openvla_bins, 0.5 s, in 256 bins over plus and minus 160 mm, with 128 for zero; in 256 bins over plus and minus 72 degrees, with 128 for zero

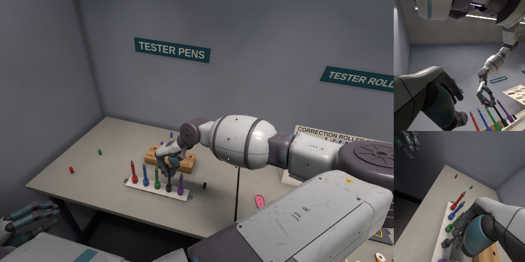R -112 168 787, 1 83 55, -89 -24 38, 1, tips 22 46 152, 34 66 154, 9 70 155. L -470 280 616, 71 -12 69, -28 86 43, 30, tips 22 -33 154, 30 -83 155, 6 -84 154. Base. Camera 1598, 8 -80 -60

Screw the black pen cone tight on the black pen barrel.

127 128 128 124 177 165 0 128 128 128 128 128 128 128 128 128 128 128 128 128 128 128 64 128 128 128 128 128 128 128 128 128 128 128 128
